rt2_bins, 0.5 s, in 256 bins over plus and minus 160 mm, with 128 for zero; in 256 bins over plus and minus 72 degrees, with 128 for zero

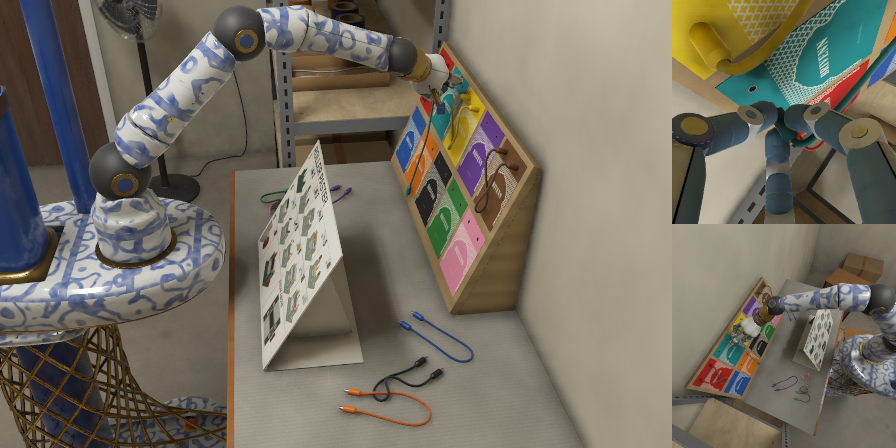R 754 289 335, 58 62 -53, -79 58 -19, 9, tips 0 -14 146, 8 5 147, -15 3 148. Base. Camera 329 -1131 963, 10 81 -57, 99 -12 -1

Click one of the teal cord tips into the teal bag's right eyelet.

0 129 127 128 128 128 128 255 128 128 128 128 128 128 128 128 128 128 128 128
